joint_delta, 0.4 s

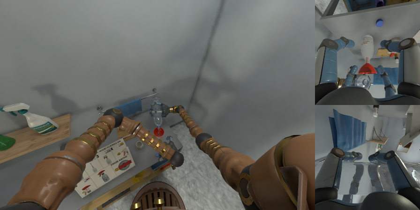R joints 26 34 -42 48 115 -81 -156, 750 -35 269, 6 100 0, -77 5 63, 32, tips 0 -34 175, 21 -4 173, -4 17 173, -29 1 173. L joints -4 66 -124 110 31 -98 97, 439 -110 177, 58 12 -81, -70 58 -42, 109, tips 0 64 178, 64 0 178, 0 -64 178, -64 0 179. Torso joints 574. Base. Camera 117 -13 1037, 67 -9 -74, -14 -99 0

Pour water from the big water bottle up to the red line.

R505498498509495502508485t500505499i490504496m503490496r506499498 L500500500500500500500501t500500500i500500500r500500500 B500500500
